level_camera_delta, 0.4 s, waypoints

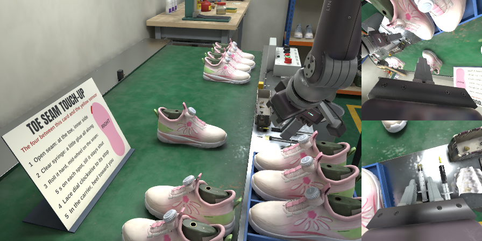R 320 475 839, -46 87 17, 32 -1 95, 30. L 218 327 639, -10 75 65, -89 22 -39, 0. Base. Camera 512, 0 46 89, 100 0 0

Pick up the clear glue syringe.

R500523500500500500500 L500500500500500500500 B500500500
